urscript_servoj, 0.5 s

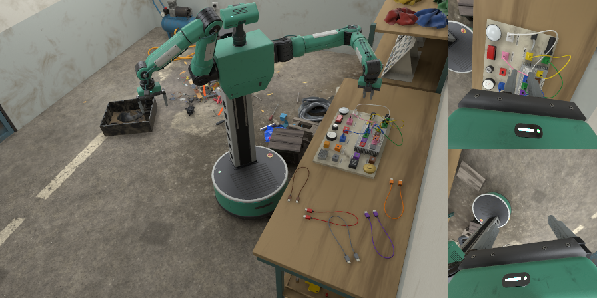R joints 153 -10 103 123 32 64 89, 261 -534 422, 0 -1 -100, 0 -100 1, 110. L joints 105 82 -102 104 87 -102 155, 467 567 240, -14 14 -98, 71 71 0, 24. Torso joints 682. Base. Camera 1802 -556 1471, -71 16 -68, 32 94 -12
servoj([2.6671, -0.1688, 1.7896, 2.1453, 0.5608, 1.1199, 1.5486]) # right
rq_move(0) # right
servoj([1.8277, 1.4391, -1.7840, 1.8089, 1.5256, -1.7829, 2.7139]) # left
rq_move(200) # left
set_torso([0.682])
set_base([0.000, 0.000, 0.0000])

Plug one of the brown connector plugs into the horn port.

servoj([2.6697, -0.1895, 1.7893, 2.1567, 0.5600, 1.1249, 1.5528]) # right
servoj([1.8241, 1.4446, -1.7865, 1.7982, 1.5231, -1.7743, 2.6976]) # left
set_base([0.008, -0.081, 0.0792])
